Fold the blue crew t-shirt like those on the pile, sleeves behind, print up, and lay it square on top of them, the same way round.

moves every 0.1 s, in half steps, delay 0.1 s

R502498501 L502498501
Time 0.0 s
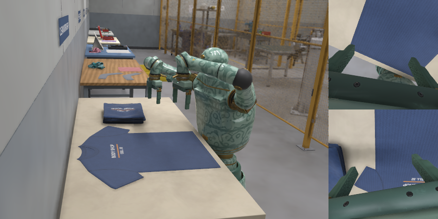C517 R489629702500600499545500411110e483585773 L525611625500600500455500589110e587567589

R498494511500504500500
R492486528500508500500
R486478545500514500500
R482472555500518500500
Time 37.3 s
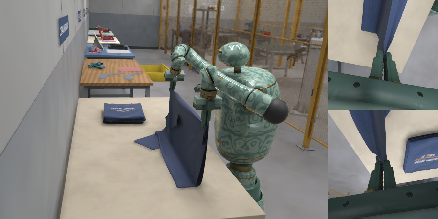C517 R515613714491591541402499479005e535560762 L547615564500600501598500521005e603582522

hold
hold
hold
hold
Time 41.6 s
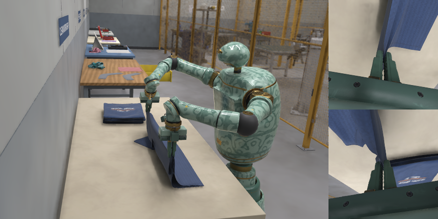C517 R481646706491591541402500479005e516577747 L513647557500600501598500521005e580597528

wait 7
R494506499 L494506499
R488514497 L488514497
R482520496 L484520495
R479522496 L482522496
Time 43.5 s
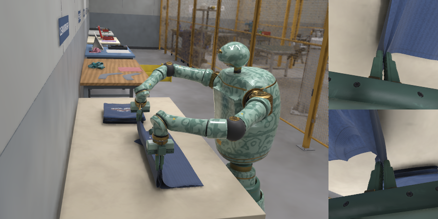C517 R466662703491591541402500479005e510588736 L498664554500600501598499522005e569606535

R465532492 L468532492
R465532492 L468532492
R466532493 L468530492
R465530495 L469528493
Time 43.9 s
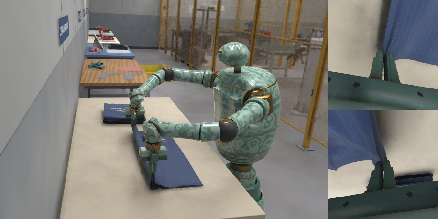C517 R458669701491591541402500479005e508594729 L491671552500600501598499522005e563610540

R468526494500498500500 L471526494
R471524494 L474524493
R471522494 L475522494
R474518496 L477518495
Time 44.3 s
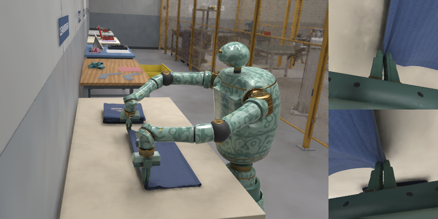C517 R452675700491591541402500478005e507598724 L486676551500600501598500522005e559612545

R477516495 L478514494
R482512496 L483512494
R491508499 L490508496
hold
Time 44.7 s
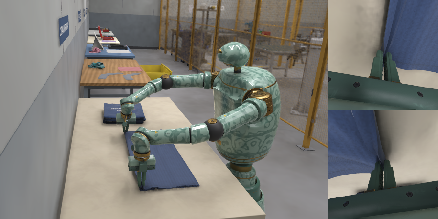C517 R447678699491591541402500478005e507603717 L481680550500600501598500522005e553614552

L502498501500500500500
hold
hold
R497498501500500500511 L498498499500500500511
R496498500500500500523 L497498498500500500523
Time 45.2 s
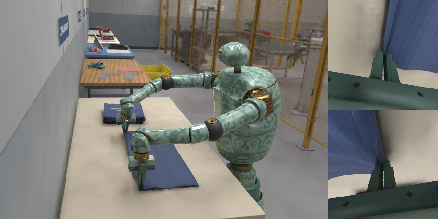C517 R447678699491591541403500478005e507603717 L481680550500600501598500522005e553614553

R496498500 L494498499
R494496499500500500531 L493494500500500500508
R494492499 L493490500
R494488499500500500535 L496488500500500500504
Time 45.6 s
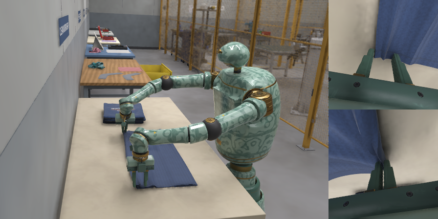C517 R446678699491591541402500478014e507603715 L480679550500600501598500522036e551613555

R497482498 L498482499
R500474500502500501504 L500474500500500500504
R503460502 L503462502
R508450503500500500506 L506450501500500500506
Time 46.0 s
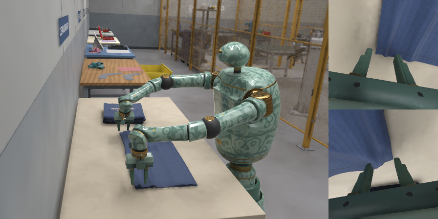C517 R445673699490591541402500478044e507600716 L479675549500600501598500522044e552611554

R511440502 L511440502
R514436504500500500506 L512436503500500500506
R514440504 L514440504
R512450503 L512452503e512470481
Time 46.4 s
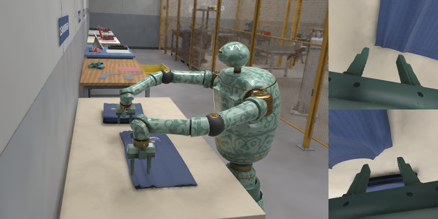C517 R447662699490591541403499477056e507593720 L481664550500600501598500522056e554607550

R508472503 L509472501e505480489
hold
hold
R501498498
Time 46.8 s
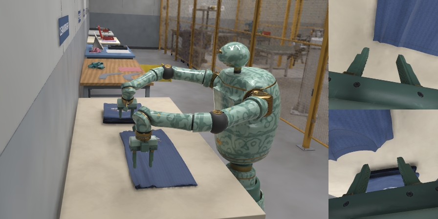C517 R448656699490591541403500478056e507588722 L482657550500600501598500522056e555603547

hold
hold
R501500503
L501498503
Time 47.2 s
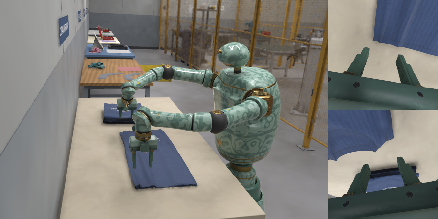C517 R448655699490591541403500478056e507588722 L482657550500600501598500522056e555603547

hold
hold
hold
R506500490497506501500 L501500510499492502500
R508502479493512503500 L504502524501486503500
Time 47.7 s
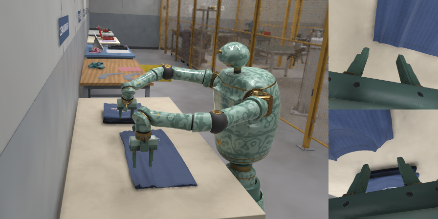C517 R448656699490591541403500478056e507588722 L482657550500600501598500522056e555603547

R510504473491516506500 L508504533502484504500
R511506471491518506500 L515504537503482502500
R511506467490518505500 L519506542503480502500
R513506463489520507500 L524506545502478504500
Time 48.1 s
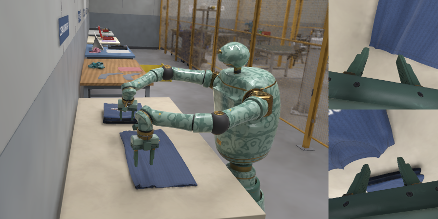C517 R450657694492593537401495489056e507589721 L484658557498600502594501533056e557603545

R514508462489522507500 L529506551502476504500
R515508460489524507500 L533506553502474504500
R515508457488526509500e499518497 L535508557504474505500
R514508455485526509500 L536508560504472505500
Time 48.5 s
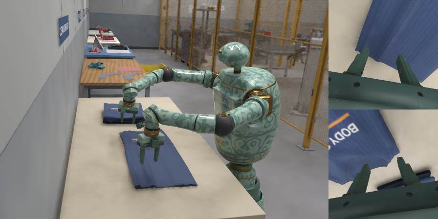C517 R453659686492595530401490506056e507591719 L490659567495600502587504550056e561604541

R515510453485528509500 L538508564504470505500
R516510451485528509503 L541508567504470505500
R517510449485528509500 L541508567504468505500
R517508447485530509500 L541508567505468503500
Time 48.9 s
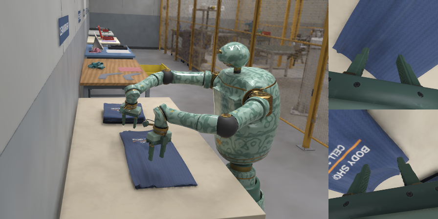C517 R456661674491597520406485530059e507596718 L499662583489599503571506570056e564604538

R517510447484530511500 L539508569505468503500
R517510447484530511500 L539510569504468505503
R516510448482530510500 L537508570504468505500
R516510448482532510500 L535508569504466505500
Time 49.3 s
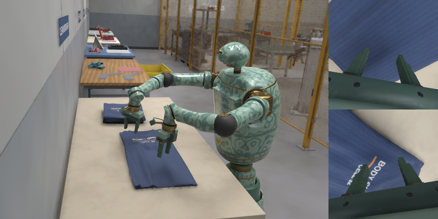C517 R460663663487599511417483553059e507600716 L507664597485599502552506585059e562603540

R516510448484530511500 L532508567504466505500
R517508447485530509500 L528508565504468505500
R516508448485530509500 L525508562504468505500
R513508452485528509500 L520508562504468505500
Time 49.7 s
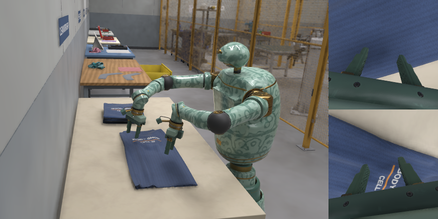C517 R463665653482598504430485570059e507603714 L513666610482598501532505595059e557603545

R515510453485528509500 L515508559504470505500
R514508455485528509500 L508508555504472505500
R513506456488526509500 L504508550504474505500
R512506458488522509500 L498506546504474505500
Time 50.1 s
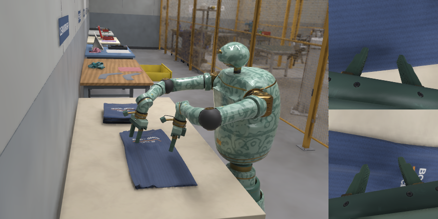C517 R466668641475597497450490586059e508608708 L517668624478598498507503600059e548602557

R512506462488522509500 L494506543502476504500
R510506464489522507500 L494506541502478504500
R508504468489520507500e503504480 L494504536502480504500
R509506470491518506500 L493504531502480504500
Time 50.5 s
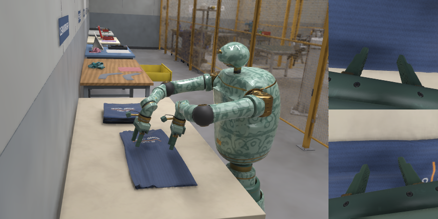C517 R468669634469595494464495593059e508611705 L515670632476597496491502600059e544602564

R509504475492516505500 L494504529502482504500
R508504476492512505500e504502486 L494504525502486504500
R504500486495506504500 L498502515502492501500
hold
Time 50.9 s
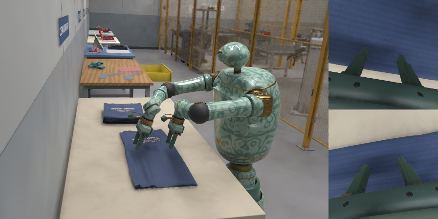C517 R469670627464593491476500597059e509611701 L514671638474596494477500597059e541602572

L502498501
hold
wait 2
R502506501 L500506500
R502514501 L500514500
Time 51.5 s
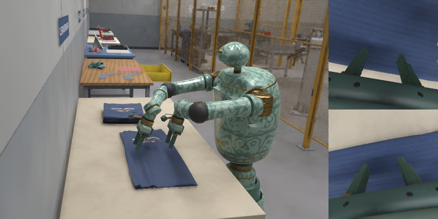C517 R469670627464593491476500597059e509611701 L514671639474597494476500597059e541602572

R502518501 L502518501
R501520498e500504496 L502520501
R501524498e500500496 L501524498
R502524501e502504497 L501526498
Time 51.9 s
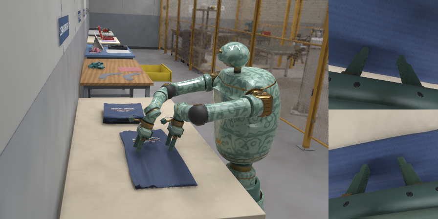C517 R469675627464593491476500597059e510613701 L514675639475597494476500597059e541605572

R502522501e504508498 L503524499
R502522501 L502522501
R502520501 L502520501
R500516500 L500514500
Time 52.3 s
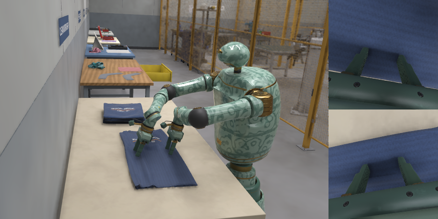C517 R470680627464593491476500597059e510614700 L514681639475597494476500597059e542609573

L500508500
hold
hold
hold
R500504500500502500494 L500504500500500500493
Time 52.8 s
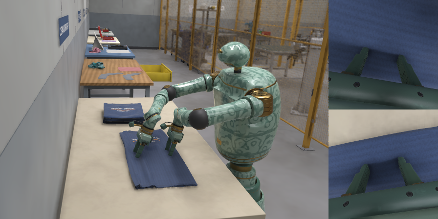C517 R469681627464593491476500597059e511615700 L514682639474596494477499597059e542610573

hold
L500506500
hold
R501504503501500498493 L500506500500500500493
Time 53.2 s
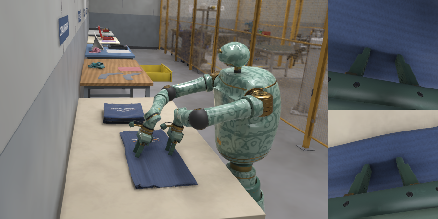C517 R469681627464593491477500597053e511615699 L514682639474596494477499597052e542610573

hold
hold
R500504500500500500500
R500504500500500500493 L501506498500500500494
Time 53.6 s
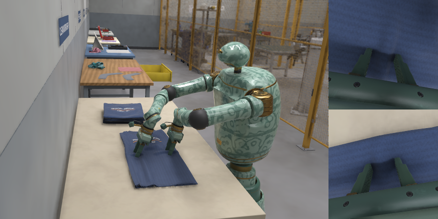C517 R469681627464593492477500597046e511615699 L514682639474596494477499597046e542610573

hold
hold
hold
R501504503500500500494 L500506500498500499493
hold
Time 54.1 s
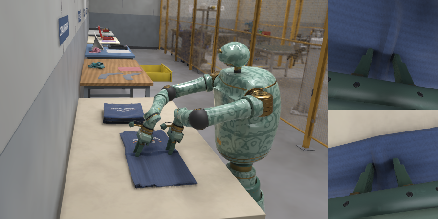C517 R469681627464593491477500597033e511615699 L514682639474596494477499597033e542610573

hold
R500504500
R500504500501500498493 L503506499500500500493
hold
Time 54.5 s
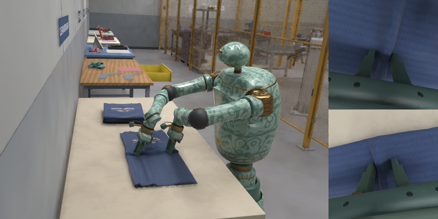C517 R469681627464593491477500597026e511616700 L514682639474596494477500597026e542610573

hold
hold
R501504503500500500493 L501506498501500498493
hold
R500504500
